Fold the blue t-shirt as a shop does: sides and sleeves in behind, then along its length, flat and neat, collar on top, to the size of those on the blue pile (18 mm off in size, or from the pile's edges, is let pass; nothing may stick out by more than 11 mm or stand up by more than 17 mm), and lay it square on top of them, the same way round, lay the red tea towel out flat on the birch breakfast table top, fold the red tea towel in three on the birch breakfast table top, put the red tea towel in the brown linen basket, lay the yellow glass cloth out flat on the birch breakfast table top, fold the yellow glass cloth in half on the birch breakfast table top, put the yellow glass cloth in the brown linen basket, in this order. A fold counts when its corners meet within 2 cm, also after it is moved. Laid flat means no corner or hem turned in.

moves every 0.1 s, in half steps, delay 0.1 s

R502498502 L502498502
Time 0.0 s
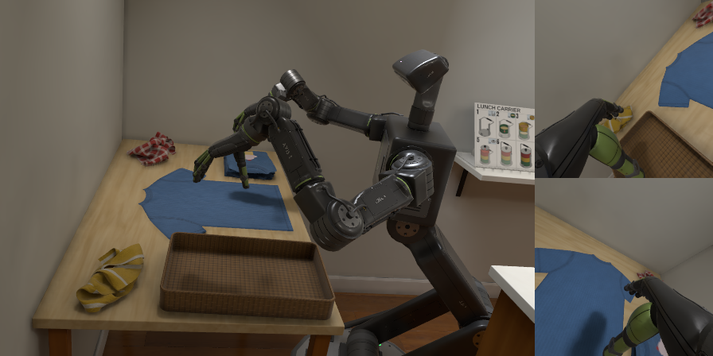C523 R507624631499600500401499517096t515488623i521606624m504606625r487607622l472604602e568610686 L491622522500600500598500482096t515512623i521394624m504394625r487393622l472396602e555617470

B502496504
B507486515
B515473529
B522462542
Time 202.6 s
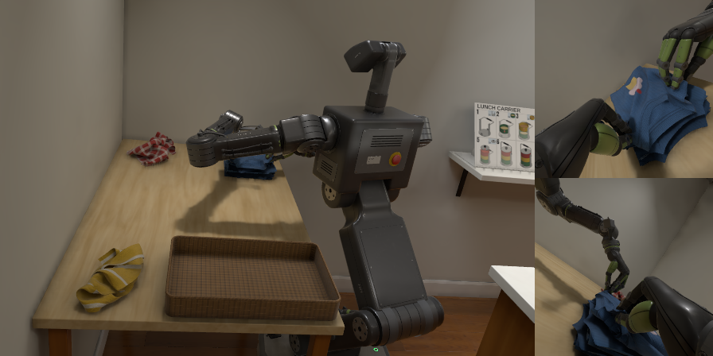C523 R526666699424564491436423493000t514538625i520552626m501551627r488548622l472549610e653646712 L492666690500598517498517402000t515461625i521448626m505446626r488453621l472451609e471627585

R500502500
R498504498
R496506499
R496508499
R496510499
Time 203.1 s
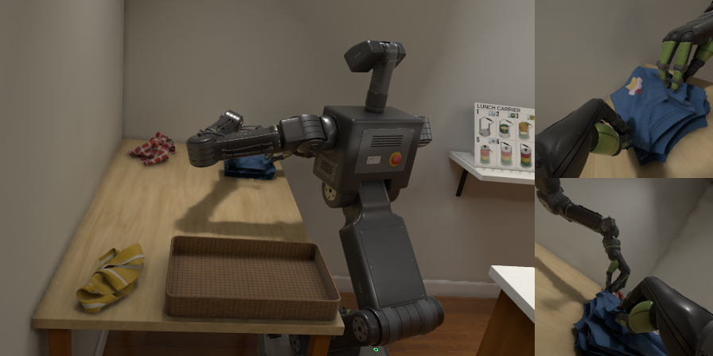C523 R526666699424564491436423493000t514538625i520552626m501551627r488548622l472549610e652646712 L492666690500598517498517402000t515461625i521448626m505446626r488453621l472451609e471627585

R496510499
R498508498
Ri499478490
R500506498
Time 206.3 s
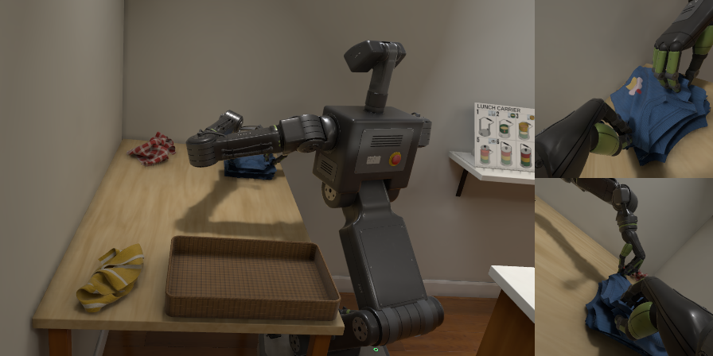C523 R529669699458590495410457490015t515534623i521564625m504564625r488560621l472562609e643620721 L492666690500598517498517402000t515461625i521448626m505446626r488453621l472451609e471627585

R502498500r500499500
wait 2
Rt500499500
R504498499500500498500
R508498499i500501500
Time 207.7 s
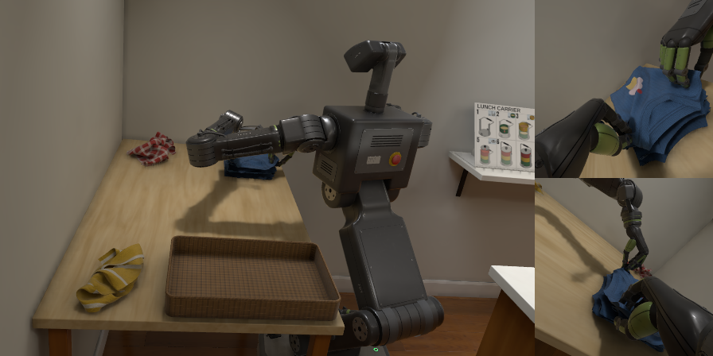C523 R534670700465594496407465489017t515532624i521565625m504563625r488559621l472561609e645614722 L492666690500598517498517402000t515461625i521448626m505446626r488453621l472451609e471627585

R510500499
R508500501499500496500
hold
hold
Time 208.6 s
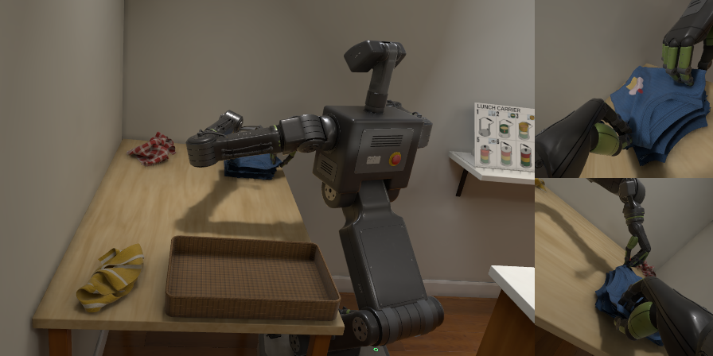C523 R536671700470595496406469489017t515532624i521565625m504563625r488559621l472561609e645611722 L492666690500598517498517402000t515461625i521448626m505446626r488453621l472451609e471627584

L504514497
L504512497
L504508497
L502504498
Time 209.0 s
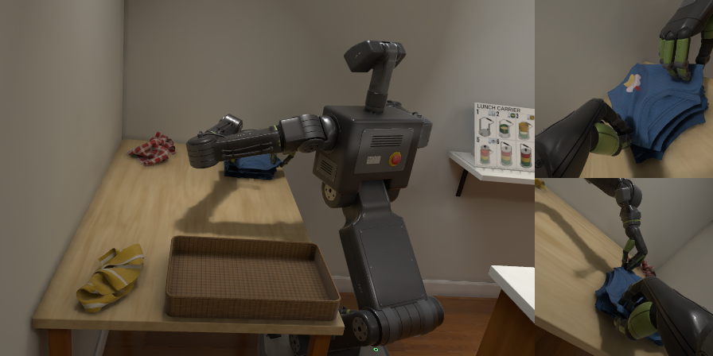C523 R536671700470595496406469489017t515532624i521565625m504563625r488559621l472561609e645611722 L492670690500598517498517402000t515461625i521448626m505446626r488453621l472451609e472627584

hold
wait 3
Li498520491
L502498498t503478490i499512495m500504497r499494501l499495501
Lt501499497i500495499m499492499r499487501l498487501
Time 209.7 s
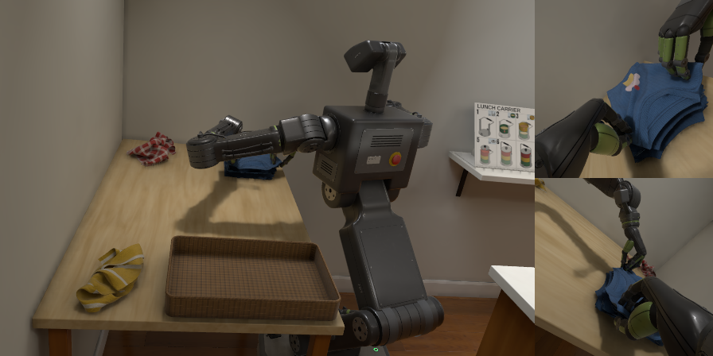C523 R536671700469595496406469489017t515532624i521565625m504563625r488559621l472561609e645611722 L492670690500598517499517402000t515460625i522448626m505447625r488453621l472451609e472628584

L503498495t500514500i499485500m499486500r500483500l499480501
Lt500518500i500482499r500482500l501480500
Lt500518501i500484499m500488501l502488499
L504498497t500508500i500493499m500494500r500493500
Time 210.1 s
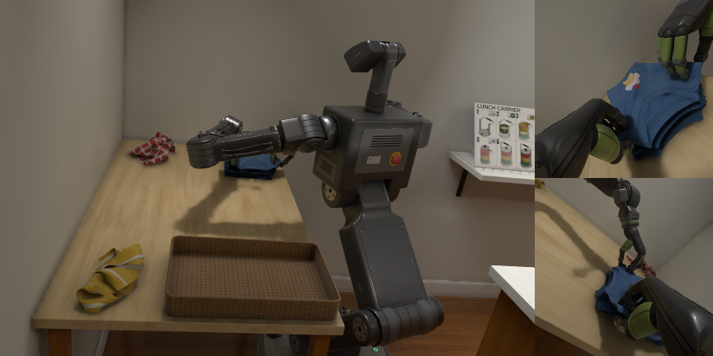C523 R536671700470595496406469489017t515532624i521565625m504563625r488559621l472561609e645611722 L492670689500598517499517402019t515469624i521436626m504436625r487437622l471433610e472627583

L503498495t500501500i500499500
hold
L503496495
hold
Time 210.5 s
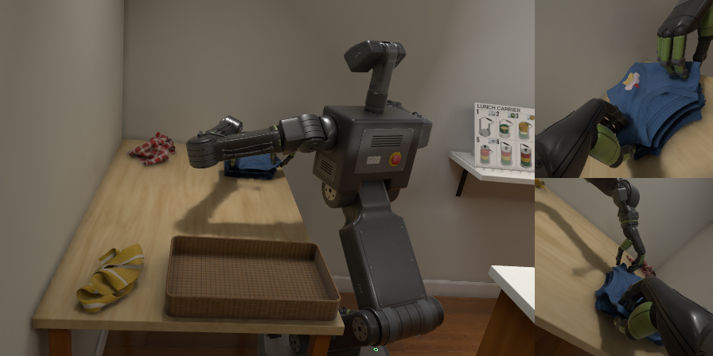C523 R536671700469595496406469489017t515532624i521565625m504563625r488559621l472561609e645611722 L492670689500598517499517402032t515477624i521430625m504430625r487430622l472428609e472627583

hold
L502498500
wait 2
R508488499 L501478496
R514476500 L499456494
R524466500 L487436496494500501500
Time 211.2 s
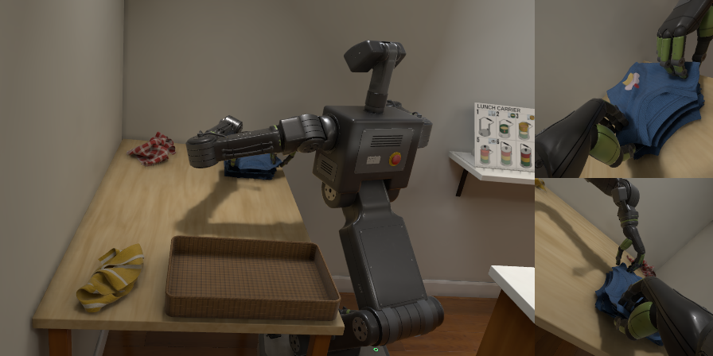C523 R537670700470595496406469489017t515532624i521565625m504563625r488559621l472561609e645611723 L492669688501598517498517402032t515476624i521430625m504430625r487430622l472428609e472626582

R533462501e535480501 L475426498488500500500
R535466505 L469434498482500501500
R533474503t500493500i500503500m500506500r500509500l500509500 L470452500480500501500
R525482502 L476470502482500501500
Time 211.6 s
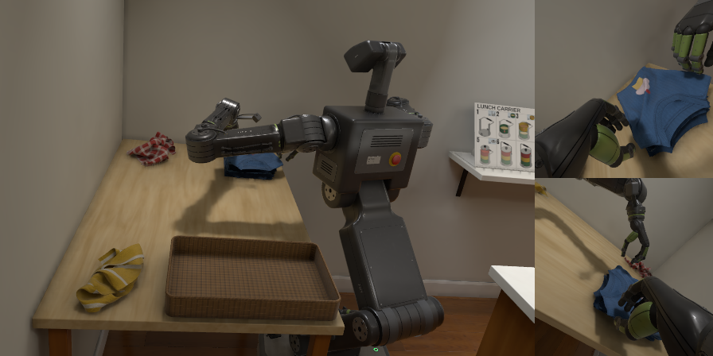C523 R543663700469595496406469489017t515532624i521565625m504563625r488559621l472561609e652606722 L487656687500600510499510400032t515476624i521430625m504430625r487430622l472428609e470623585

R518490501r500509500l500508500 L482480501488500500500
R512494500
R506496497r500501500 L500494498
hold
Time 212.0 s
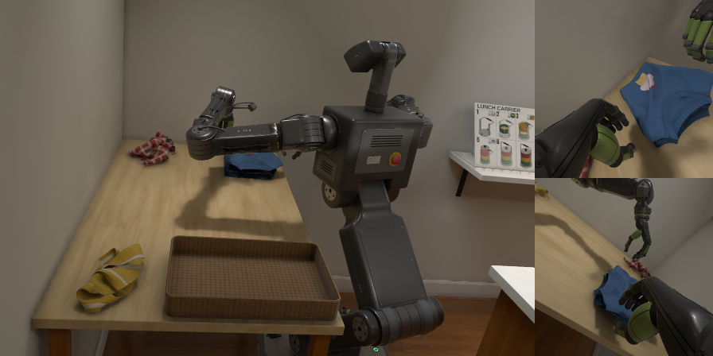C523 R546661701469595496406469489028t515525624i521568625m504569625r488569621l472570609e656604722 L483651687500600500498500400032t515476624i521430625m504430625r487430622l472428609e470622591

hold
R503500504499498506500t500493500i500507500m500506500r500507500l500507500e504496499
R501502510498496514500t500492500i500508500m500508500r500508500l500509500e508490499
R500506514497494523500e500476498
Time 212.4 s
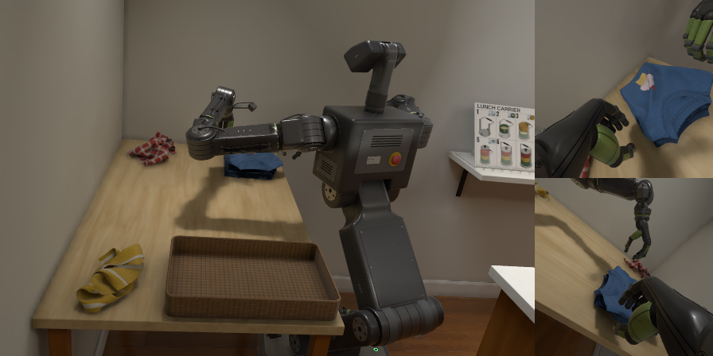C523 R546661701468595495406468488031t515524624i521569625m504570625r488570621l472572609e656604722 L483651687500600500498500400032t515476624i521430625m504430625r487430622l472428609e470622590

R501508518496492527500e488458498 Le500496500
R501512518496492529500r500501500e486474500
R498514514494492531500e490512501
R497522508494494531500e504552501 Le500502502
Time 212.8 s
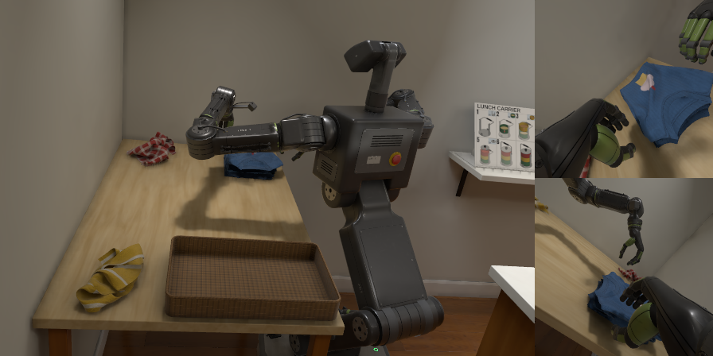C523 R545662705452587491414451484044t515517624i521576625m504577625r488577621l472579609e655598722 L483651687500600501498501400032t515476624i521430625m504430625r487430622l472428609e470622590

R497524505494496531500e510572503 Le500500502
R497522505496500529500e514576498
R498526502495502523500e511576494
R496518501496502517500e509560493
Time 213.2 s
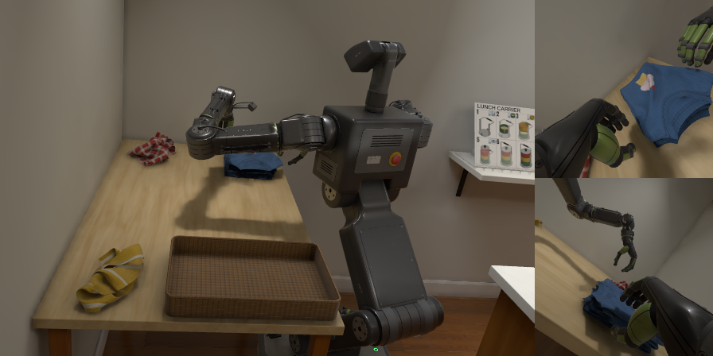C523 R543667706434574486428433484045t515517624i521576625m504577625r488577621l472579609e657611722 L483651687500600500498500400032t515476624i521430625m504430625r487430622l472428609e470622590

R498512498498500512500e505544493
R500506498
R502502500
hold
